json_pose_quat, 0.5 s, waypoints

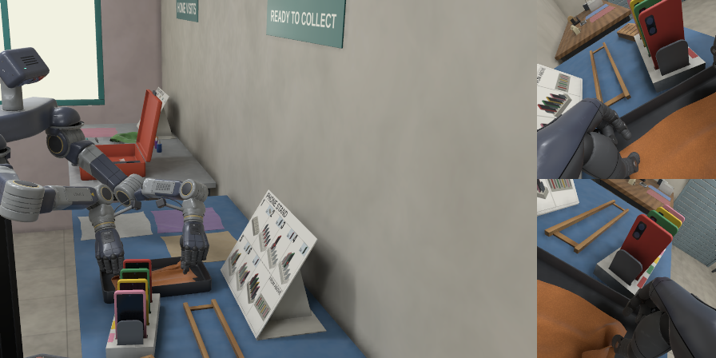R 466 -187 58, 14 9 -99, 51 -86 0, 17, tips 15 24 124, 15 69 125, 6 44 74, -10 40 66, -22 39 59. L 621 -86 56, -15 -9 -98, -51 86 0, 10, tips 15 -28 123, 16 -63 123, 6 -43 73, -10 -40 64, -21 -39 59. Base. Camera 1176 -1644 820, -19 94 -28, 98 21 4
{"right": {"position": [0.466, -0.187, 0.058], "rotation": [0.024, -0.960, -0.265, -0.082], "gripper": 0.017, "thumb": [0.015, 0.024, 0.124], "index": [0.015, 0.069, 0.125], "middle": [0.006, 0.044, 0.074], "ring": [-0.010, 0.040, 0.066], "little": [-0.022, 0.039, 0.059]}, "left": {"position": [0.621, -0.086, 0.056], "rotation": [0.085, 0.262, -0.961, 0.023], "gripper": 0.010, "thumb": [0.015, -0.028, 0.123], "index": [0.016, -0.063, 0.123], "middle": [0.006, -0.043, 0.073], "ring": [-0.010, -0.040, 0.064], "little": [-0.021, -0.039, 0.059]}, "base": [0.000, 0.000, 0.000]}

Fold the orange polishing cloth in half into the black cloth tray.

{"right": {"position": [0.467, -0.187, 0.054], "index": [0.014, 0.069, 0.125], "little": [-0.021, 0.039, 0.059]}, "left": {"position": [0.623, -0.086, 0.051], "rotation": [0.084, 0.262, -0.961, 0.023], "gripper": 0.023, "thumb": [0.015, -0.021, 0.124], "index": [0.015, -0.073, 0.125], "middle": [0.006, -0.044, 0.074], "ring": [-0.010, -0.041, 0.065]}}
